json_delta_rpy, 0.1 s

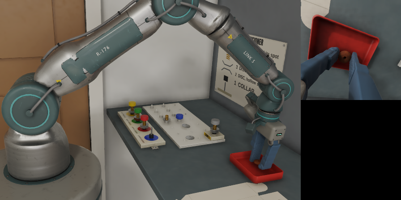R 387 -526 24, 9 8 -99, 76 64 12, 31. Base. Camera -549 -507 517, 89 32 -33, 34 -94 2

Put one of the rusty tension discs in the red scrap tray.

{"arm": {"grip": 0.51}}
